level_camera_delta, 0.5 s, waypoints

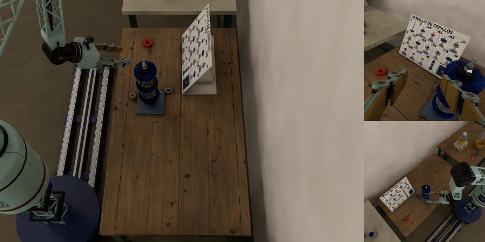R -301 1381 1095, 68 61 41, 51 0 -86, 78. Base. Camera 1712, -1 88 47, 100 1 0

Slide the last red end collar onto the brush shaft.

R526600660503467496500 B500500500
